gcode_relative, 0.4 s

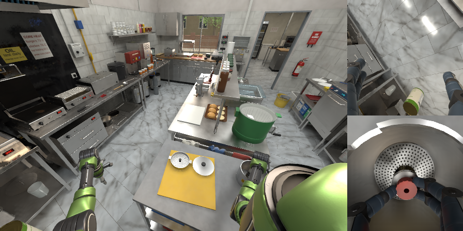R 339 -739 954, -1 3 -100, -19 98 3, 24, tips 0 -20 144, 12 20 146, -12 20 146. L 727 220 1009, 48 0 -88, -88 0 -48, 126, tips 0 75 145, 12 -74 147, -12 -74 147. Base. Camera 115 -36 1816, 74 -31 -59, -39 -92 0

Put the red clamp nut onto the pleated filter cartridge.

T1 G91 G1 X-0.5 Y0.8 Z-0.3 A0.1 B0.0 C-25.2 S8.9
